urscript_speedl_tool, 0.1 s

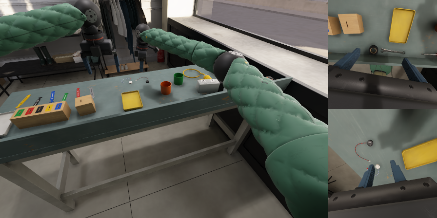R -144 411 854, -15 99 0, 12 2 -99, 42. L -265 292 586, 0 100 0, 99 0 17, 110. Camera 543, 0 67 74, 100 0 0

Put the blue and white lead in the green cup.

speedl(in_tool([-0.151, -0.069, 0.152, 0.06, -0.06, 0.52]), a=5) # right
rq_move(158) # right
speedl(in_tool([0.001, 0.004, 0.000, 0.00, 0.00, 0.00]), a=5) # left
rq_move(0) # left
